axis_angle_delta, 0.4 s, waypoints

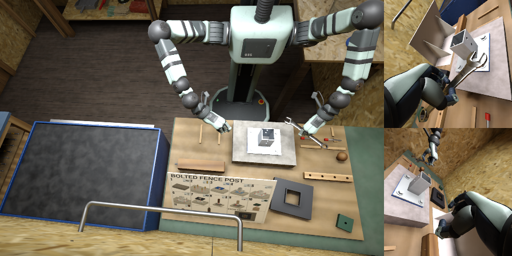R 517 -143 228, 17 30 -94, 46 82 34, 20, tips 14 17 90, 14 62 92, 5 36 62, -8 34 56. L 484 218 176, 1 -1 -100, -75 66 -1, 7, tips 14 -24 91, 15 -50 92, 5 -37 53, -9 -36 47. Base. Camera 889 -161 1136, -38 -12 -92, -10 99 -9

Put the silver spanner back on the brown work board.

right position: 0.0 0.0 0.0; gripper: 2.0; thumb: 0.0 0.0 0.0; index: 0.0 0.0 0.0; middle: 0.0 0.0 0.0; ring: 0.0 0.0 -0.1
left position: -3.6 8.9 -6.4; rotation: 0.00 -0.01 1.00 25.4; gripper: 0.0; thumb: 0.0 -0.7 -0.3; index: 0.1 0.8 -0.4; middle: 0.0 0.0 0.0; ring: 0.0 0.0 0.0
base: 0.0 0.0 0.0
